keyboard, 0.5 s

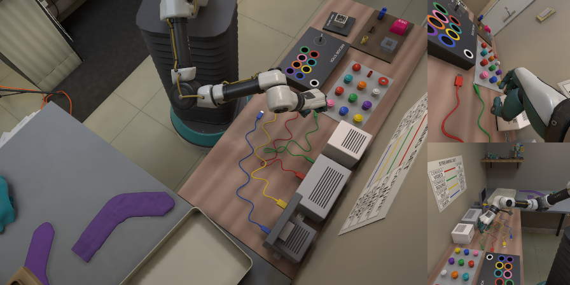R 279 915 531, 34 94 -8, 83 -26 50, 11, tips 18 28 106, 18 65 108, 6 44 74, -10 40 66, -22 39 59. Base. Camera 1012, -8 91 42, 100 9 0

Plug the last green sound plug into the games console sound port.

> d8 w3 i13 e13 j7 x1
